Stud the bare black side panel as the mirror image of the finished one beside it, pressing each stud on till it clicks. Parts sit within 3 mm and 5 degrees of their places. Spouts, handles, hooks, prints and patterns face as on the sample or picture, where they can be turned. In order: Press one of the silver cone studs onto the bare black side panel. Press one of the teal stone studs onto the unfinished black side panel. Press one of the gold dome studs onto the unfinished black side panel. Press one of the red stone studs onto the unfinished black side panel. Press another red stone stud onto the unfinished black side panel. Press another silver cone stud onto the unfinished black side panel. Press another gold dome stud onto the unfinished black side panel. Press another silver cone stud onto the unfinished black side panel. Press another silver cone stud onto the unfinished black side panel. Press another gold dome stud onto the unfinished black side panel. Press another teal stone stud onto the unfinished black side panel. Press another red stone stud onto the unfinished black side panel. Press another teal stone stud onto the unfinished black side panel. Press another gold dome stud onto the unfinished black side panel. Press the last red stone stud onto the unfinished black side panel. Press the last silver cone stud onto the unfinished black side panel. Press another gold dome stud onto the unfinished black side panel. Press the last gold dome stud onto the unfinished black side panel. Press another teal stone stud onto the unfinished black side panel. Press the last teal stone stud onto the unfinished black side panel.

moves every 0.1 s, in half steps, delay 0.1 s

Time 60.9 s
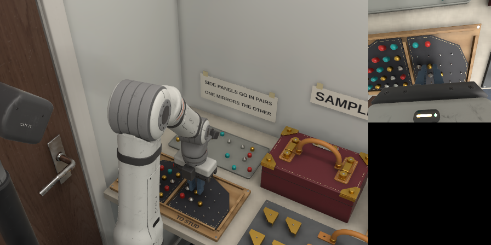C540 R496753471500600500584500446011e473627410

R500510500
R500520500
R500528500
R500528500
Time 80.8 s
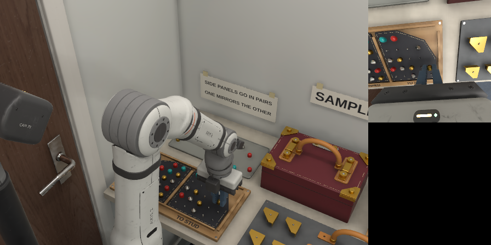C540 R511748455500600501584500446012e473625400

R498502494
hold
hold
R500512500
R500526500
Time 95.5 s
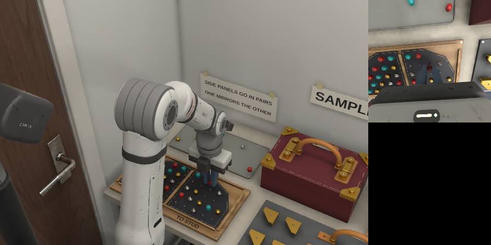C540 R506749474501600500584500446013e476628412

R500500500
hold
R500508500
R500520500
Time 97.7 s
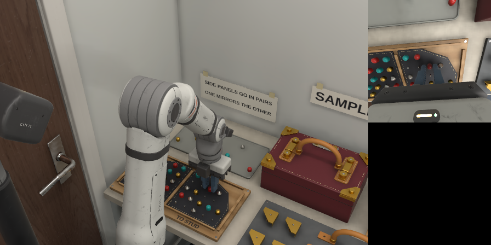C540 R506753474500600500584500446018e477628414

hold
R500502500500500500482
R500504500
R500508500
R500512500
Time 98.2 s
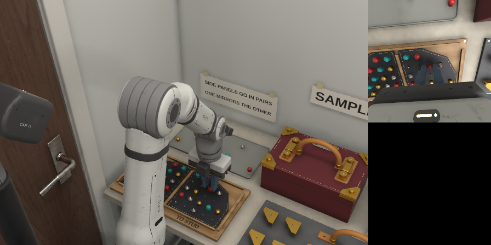C540 R506753474500600500584500446013e477628414

R500518500
R500528500
hold
R499522498
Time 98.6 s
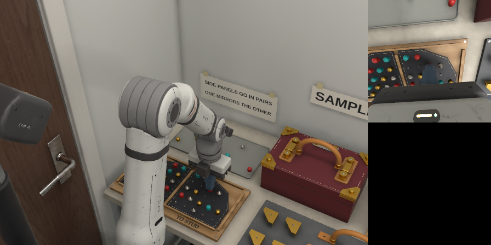C540 R506753474500600500584500446000e478628415

R499508498
R499494498
R499490498
hold
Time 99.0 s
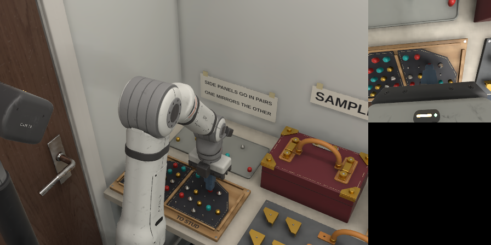C540 R506753474500600500584500446000e477629414

hold
hold
R503490519500500500520
R509484540
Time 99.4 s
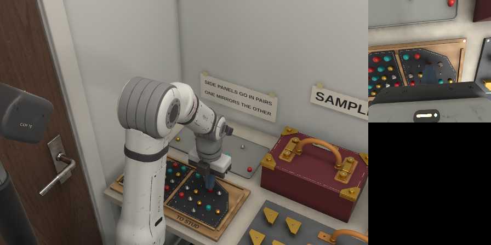C540 R506752474500600500584500446000e477628414

R513486570
R519492595
R522496608
R521500609
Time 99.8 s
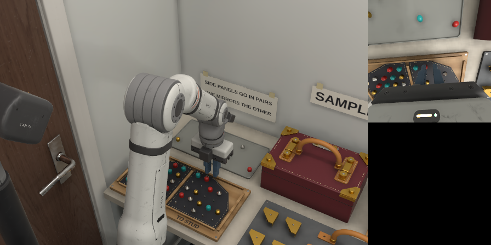C540 R509749487500600499584500446020e480631422

R519500608
R521500609
R523500609
R522504608
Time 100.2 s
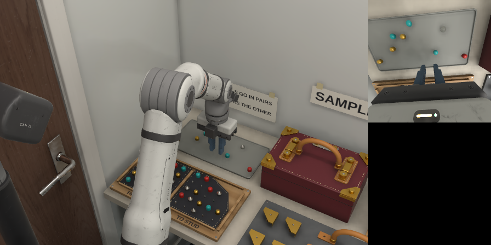C540 R513749511500600499584500446020e484640438

R520510602
R518514591
R513520563
R506522534
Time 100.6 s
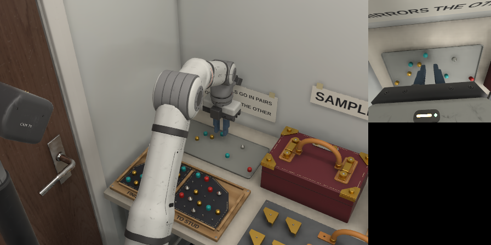C540 R518751532500600499584500446020e489652454

R502514514
hold
hold
hold
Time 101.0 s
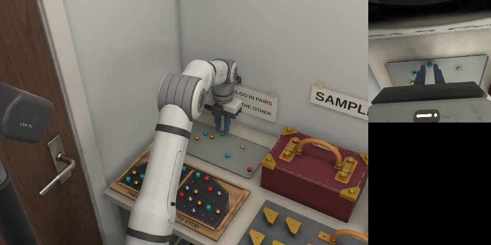C540 R519754537500600499584500446020e490657458

hold
R500514497
R500524497
R499524498
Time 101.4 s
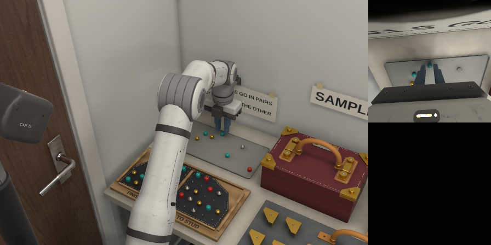C540 R519756536500600500584500446020e490657458

R500516500
R500508500
hold
hold
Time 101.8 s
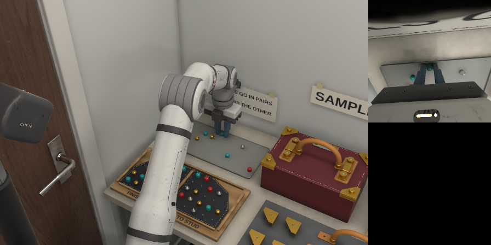C540 R519759537500600500584500446020e490658459

hold
hold
R499500498502500499480
hold
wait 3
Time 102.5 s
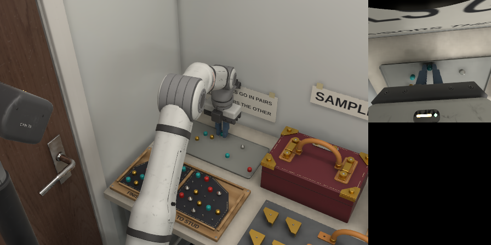C540 R519759536500600500584500446013e490658458

hold
R500486500
R499466498
R493450477
R481448442
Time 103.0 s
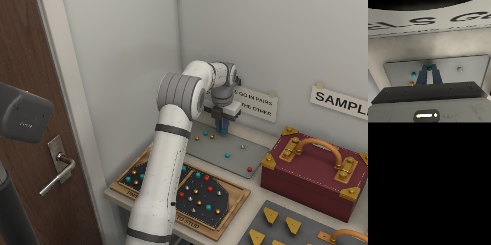C540 R519755536500600500584500446012e489656457

R474456412
R469476397
R465494393
R465500390
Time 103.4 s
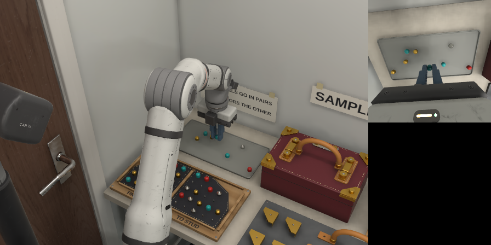C540 R513747518501600501584500446012e485643443

R465500390498502501500
R467500391
R466502394
R467502398
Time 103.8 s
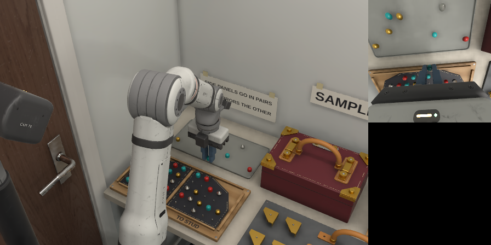C540 R505748495500600501583500445012e479633427

R475504416
R483506441
R490506467
hold
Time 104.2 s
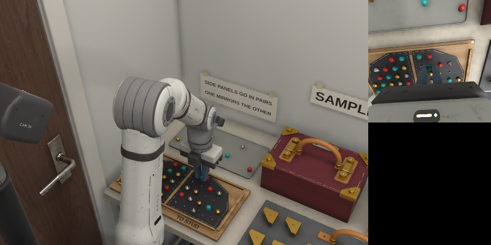C540 R500749479500600500583500445012e475628414

hold
hold
hold
R500514500
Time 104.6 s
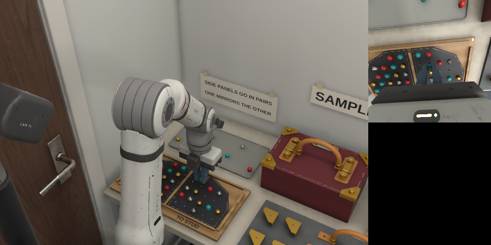C540 R500749478500600500583500445012e474628413

R500528500
R500532500
R499528498
R499528498
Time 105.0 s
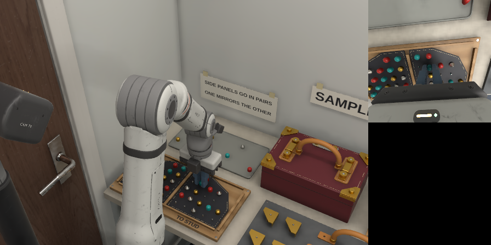C540 R500754478500600500583500445012e476629416

R500528500
R500514500
R500506500
R500502500
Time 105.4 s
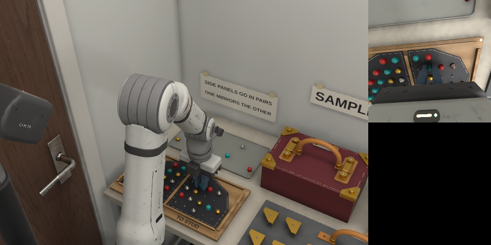C540 R500756478500600500583500445012e476629418

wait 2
R500500500500498500510
R500500500500498500508
R500500500500500500500
R500496500
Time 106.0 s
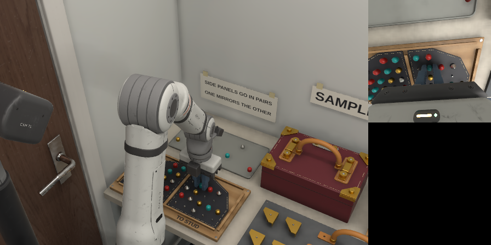C540 R500756478500600500584500446020e476629418

R500480503500498500500
R502464511500494500500
R508466546500484500500
R514478580500474500500
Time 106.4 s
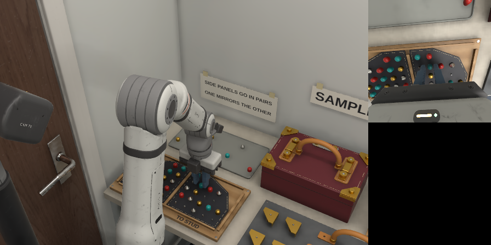C540 R500752479500600500585500447020e475629416

R518490601498468501500
R520496602500466500500
R518498603500466500500
R518500603500466500500
